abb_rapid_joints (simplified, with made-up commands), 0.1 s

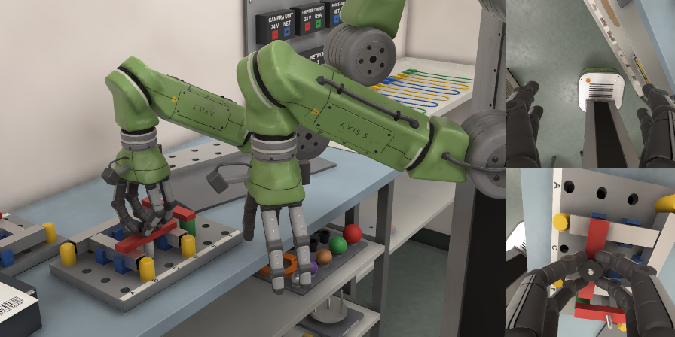R joints -4 14 17 87 107 162 154, 524 -170 87, 0 -1 -100, 73 -68 0, 9, tips 19 -12 146, 18 13 146, -18 12 146, -18 -11 146. L joints -17 -47 88 75 112 157 -141, 373 109 154, 0 0 -100, 0 -100 0, 126, tips 18 74 147, 18 -74 147, -18 -74 147, -18 74 147. Torso joints 784. Base. Camera 603 868 606, -24 -90 -38, -96 26 -2
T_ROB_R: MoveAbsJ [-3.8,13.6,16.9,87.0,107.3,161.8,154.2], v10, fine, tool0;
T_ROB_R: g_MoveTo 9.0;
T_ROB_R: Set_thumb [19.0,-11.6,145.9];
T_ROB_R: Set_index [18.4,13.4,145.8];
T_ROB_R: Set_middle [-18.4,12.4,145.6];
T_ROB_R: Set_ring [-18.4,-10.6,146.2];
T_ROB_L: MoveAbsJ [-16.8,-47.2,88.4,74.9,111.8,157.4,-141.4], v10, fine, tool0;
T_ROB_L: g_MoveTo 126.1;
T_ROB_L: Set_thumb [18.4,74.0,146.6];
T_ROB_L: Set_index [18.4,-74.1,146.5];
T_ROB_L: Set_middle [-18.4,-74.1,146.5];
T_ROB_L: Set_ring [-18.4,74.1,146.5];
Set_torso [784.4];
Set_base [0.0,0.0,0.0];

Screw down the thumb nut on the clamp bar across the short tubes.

T_ROB_R: MoveAbsJ [-3.9,13.6,16.9,87.1,107.4,161.7,154.1], v10, fine, tool0;
T_ROB_R: g_MoveTo 0.0;
T_ROB_R: Set_thumb [19.1,-10.2,145.4];
T_ROB_R: Set_index [18.4,11.5,145.2];
T_ROB_R: Set_middle [-18.4,10.1,145.0];
T_ROB_R: Set_ring [-18.4,-9.0,145.5];
Set_base [0.1,0.1,0.0];
